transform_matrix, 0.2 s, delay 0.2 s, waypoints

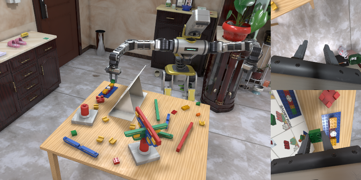R 308 -643 164, 0 0 -100, -36 -93 0, 31. L 501 300 327, 0 0 -100, -58 82 0, 48. Base. Camera 1804 -601 1011, -85 8 -52, 5 100 7
right matrix: 0.933 -0.359 -0.003 0.308 -0.359 -0.933 0.003 -0.643 -0.004 -0.002 -1.000 0.164; gripper: 0.031
left matrix: -0.815 -0.579 0.000 0.501 -0.579 0.815 0.001 0.300 -0.001 0.001 -1.000 0.327; gripper: 0.048
base: 0.000 0.000 0.000

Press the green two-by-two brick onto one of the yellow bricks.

right matrix: 0.931 -0.364 -0.001 0.277 -0.364 -0.931 -0.001 -0.703 0.000 0.002 -1.000 0.099; gripper: 0.021
left matrix: -0.815 -0.579 0.000 0.501 -0.579 0.815 0.002 0.301 -0.001 0.002 -1.000 0.327
